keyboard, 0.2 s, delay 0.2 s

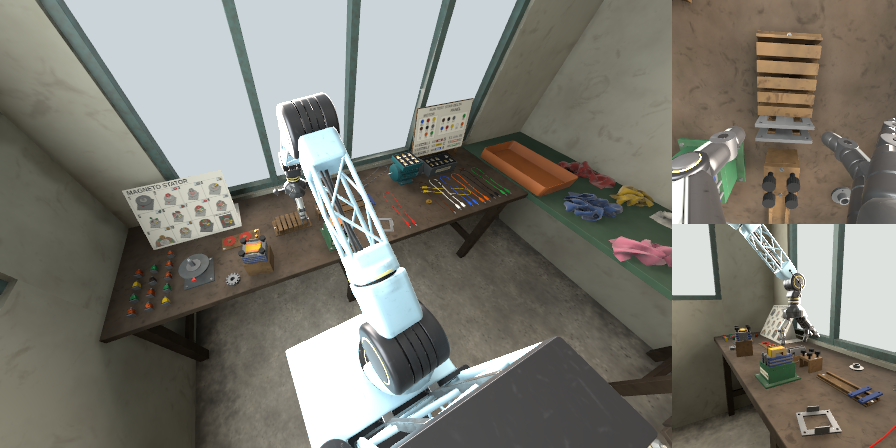R -190 815 815, 0 100 0, -37 0 93, 104, tips 0 -65 176, 30 124 158, 0 62 178, -30 124 157. Camera 924, 0 76 65, 100 0 0

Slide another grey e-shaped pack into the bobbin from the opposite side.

> f13 w1
